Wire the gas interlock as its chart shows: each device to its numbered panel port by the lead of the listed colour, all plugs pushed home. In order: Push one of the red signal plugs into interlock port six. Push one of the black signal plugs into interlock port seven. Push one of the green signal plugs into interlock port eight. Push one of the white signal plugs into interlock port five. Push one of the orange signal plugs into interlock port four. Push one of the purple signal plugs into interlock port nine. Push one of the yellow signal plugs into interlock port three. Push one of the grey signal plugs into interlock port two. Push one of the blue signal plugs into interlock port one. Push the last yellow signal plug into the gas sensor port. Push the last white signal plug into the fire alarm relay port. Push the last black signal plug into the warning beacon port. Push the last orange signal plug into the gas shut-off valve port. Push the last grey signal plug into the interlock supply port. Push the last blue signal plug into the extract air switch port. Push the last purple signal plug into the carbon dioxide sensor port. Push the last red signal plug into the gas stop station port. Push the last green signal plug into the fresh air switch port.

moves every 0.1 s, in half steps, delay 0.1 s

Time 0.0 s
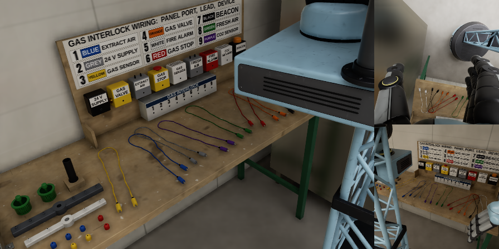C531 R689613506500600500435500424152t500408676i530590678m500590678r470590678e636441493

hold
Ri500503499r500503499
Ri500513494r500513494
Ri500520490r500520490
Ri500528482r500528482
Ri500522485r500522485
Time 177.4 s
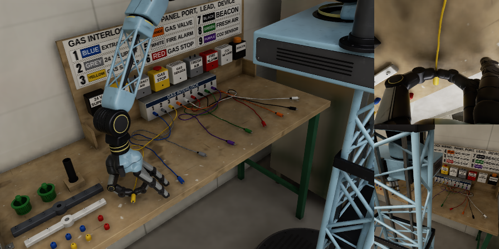C531 R443682441507599492599494508000t500486658i530608670m500509660r470608670e485526506

R500476500i500502498r500502498
R502486500e503496506
R500492500
hold
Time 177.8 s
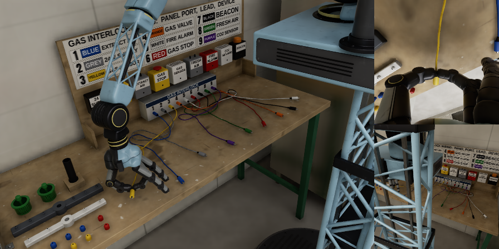C531 R443677441507599492599493508000t500486658i530609668m500509660r470609668e486522507

hold
hold
Ri500508494r500508494
Ri500511492r500511492
Ri500511492r500511492
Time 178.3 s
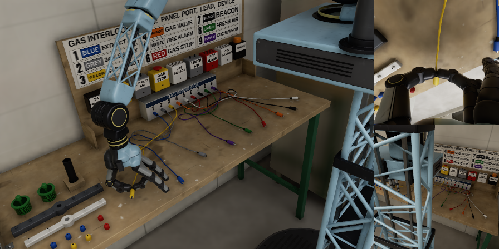C531 R443677441507599492599493508000t500486658i530611667m500509660r470611667e486522507

Ri500508494r500507494
Ri500506495r500506495
Ri500505496
Ri500504497r500502498
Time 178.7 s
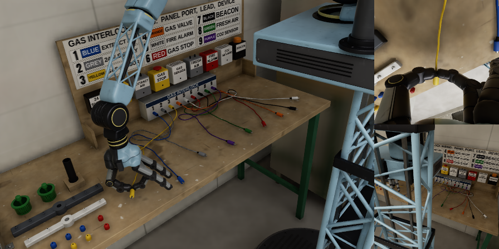C531 R443677441507599492599493508000t500486658i530623659m500509660r470622659e486522507

hold
hold
R503478506500508500500
R505454511500518500500
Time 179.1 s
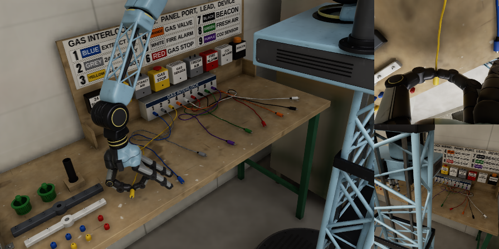C531 R443677441507599492599493508000t500486658i530626656m500509660r470624657e486520508

R509428521500528498500
R514414533500536498500e529424539
R520402550500544498500
R530398565500548498500
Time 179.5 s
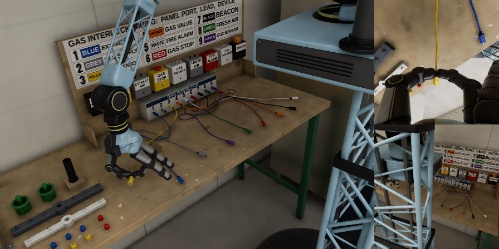C531 R445664445506599491599493489000t500486658i530625656m500509660r470624657e490509512

R537404576500552496500
R541412586500552496500
R544424595500550496500e578422563
R547434601498550496500e584430564
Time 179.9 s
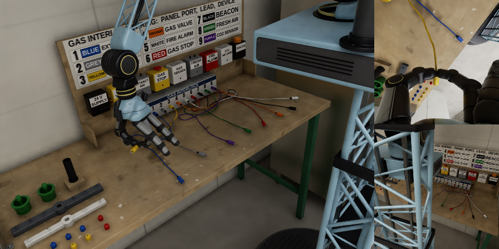C531 R452644460504599489588492454000t500486658i530625656m500509660r470624657e502487523

R549444607498550496500e586438558
R550452611500548496500e587444554
R552462613498548496500e587454552
R552470615498548496500e587460550
